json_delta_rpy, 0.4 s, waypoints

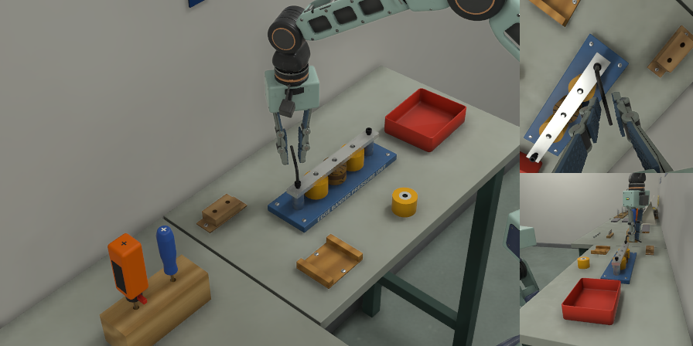R 477 383 112, 0 0 -100, 33 94 0, 22. Base. Camera -704 1002 1199, 69 -32 -65, -45 -89 -4

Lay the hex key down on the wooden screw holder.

{"arm": {"position": {"x": 0.1, "y": -0.1, "z": 0.1}, "grip": 0.00}, "base": {"forward": -0.1, "left": 0.1, "turn_left": 0.0}}
